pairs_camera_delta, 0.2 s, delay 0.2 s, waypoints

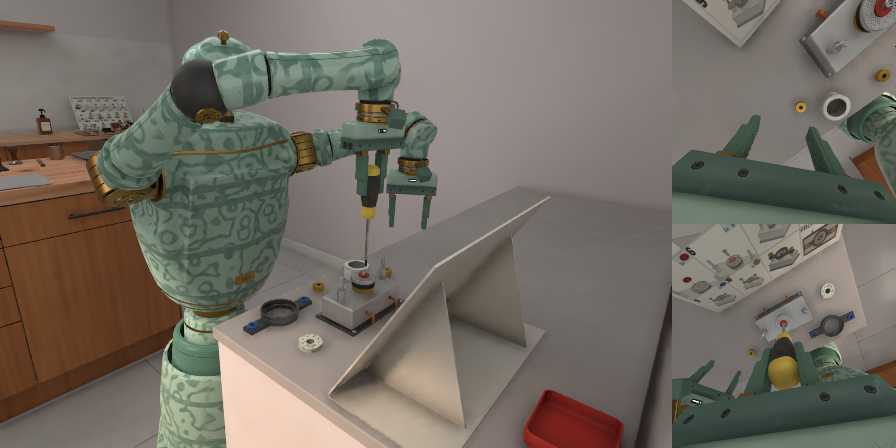R 64 -68 765, -3 94 33, -84 15 -53, 29. L 170 -4 968, -3 95 32, -99 -7 11, 64. Base. Camera 447, 2 -95 -32

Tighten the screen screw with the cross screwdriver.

R: position x=-2 y=+5 z=+8 rotation rx=+0.3 ry=-11.1 rz=-3.8 grip=-10 | L: position x=-1 y=+1 z=-1 rotation rx=-0.3 ry=-0.2 rz=-0.5 | base forward=+0 left=+0 turn_left=+0.1
